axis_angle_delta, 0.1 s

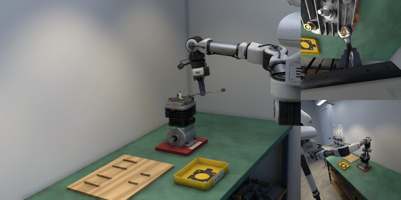R 723 -352 255, -11 -9 -99, 36 -93 4, 13. Base. Camera -61 1241 680, 54 -80 -25, -84 -55 -6

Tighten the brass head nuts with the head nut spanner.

position: -0.4 1.0 0.1; rotation: 0.06 0.03 -1.00 8.7; gripper: 0.0
